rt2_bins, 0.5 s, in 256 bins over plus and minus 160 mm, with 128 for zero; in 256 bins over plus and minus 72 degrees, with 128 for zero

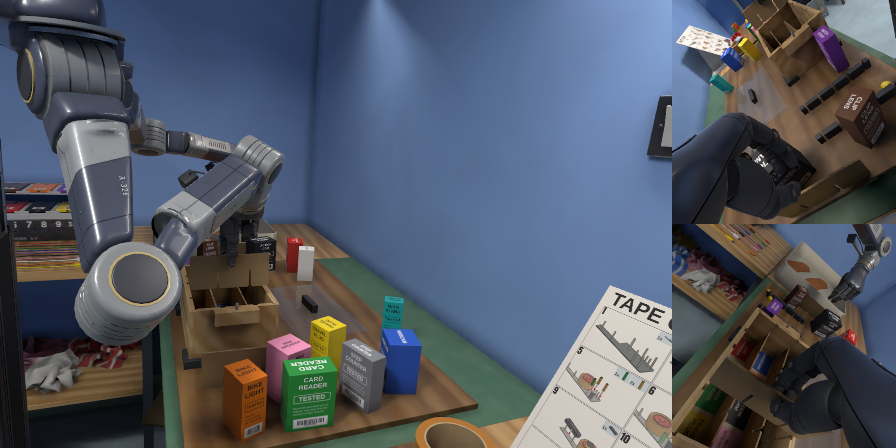R 316 -65 195, 0 7 -100, 0 100 7, 0, tips 15 40 124, 24 53 126, 6 53 125, -10 43 56, -22 41 51. L 437 451 137, 0 -7 -100, 1 100 -7, 14, tips 15 -32 124, 24 -61 125, 6 -61 125, -10 -40 66, -22 -38 59. Base. Camera 172 -905 462, 38 90 -22, 92 -38 8

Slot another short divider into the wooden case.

0 129 128 115 129 129 132 255 128 128 128 128 128 128 128 128 128 128 128 128 128 128 128 128 128 112 128 128 129 217 128 128 128 128 128 128 128 128 128 128 128 128 128 128 128 128 128 128
